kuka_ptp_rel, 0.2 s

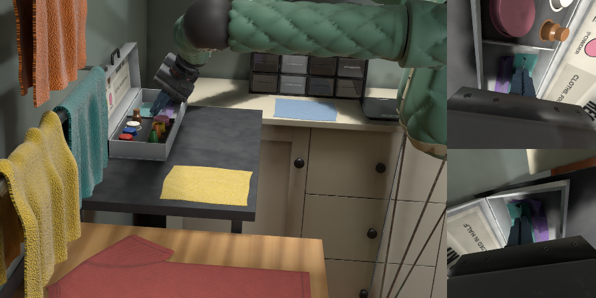R joints 93 61 -114 108 54 -51 -28, 824 -381 48, 53 1 -84, -84 -2 -53, 2. L joints 91 2 -111 86 58 -70 7, 821 -240 48, 53 1 -85, 85 1 53, 2. Torso joints 686. Base. Camera 476 1702 708, 7 -93 -37, -100 -9 4

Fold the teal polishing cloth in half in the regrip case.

R: PTP_REL {A1 0.02, A2 0.35, A3 -0.44, A4 0.65, A5 1.07, A6 -0.57, A7 -0.47}
R: GRIP(3.0)
L: PTP_REL {A1 -0.37, A2 0.06, A3 0.17, A4 0.49, A5 1.04, A6 -0.27, A7 -0.16}
L: GRIP(3.0)
